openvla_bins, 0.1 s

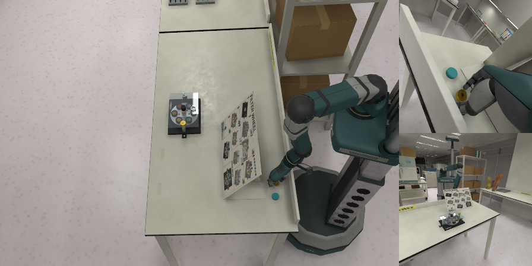R 357 230 1770, 6 52 85, -90 40 -18, 25, tips 15 19 125, 15 74 126, 6 44 74. Base. Camera 2565, -6 -52 -85

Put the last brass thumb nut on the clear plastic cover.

128 128 128 128 128 128 53 128 132 128 128 123 128 128 128 128 128 128 128
